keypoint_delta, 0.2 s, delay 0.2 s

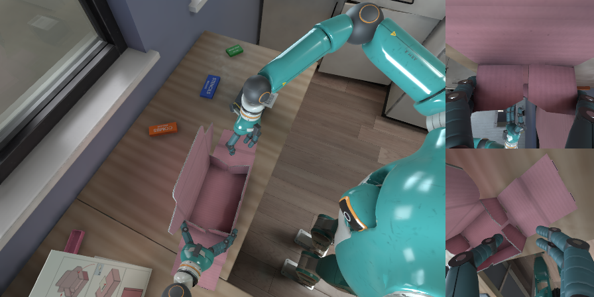R 29 713 385, -16 97 -18, 76 24 60, 54, tips 0 -36 146, 12 35 147, -12 35 147. L -69 781 142, 28 53 80, -94 -1 34, 126, tips 0 92 135, 12 -74 146, -12 -74 145. Base. Camera 824, -4 88 47, 100 4 0

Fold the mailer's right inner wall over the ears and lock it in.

R528502516503495487437495524t500500500i500500500m500500500 L500504500500500500500501501t500480510i500524506m500518505 B500500500
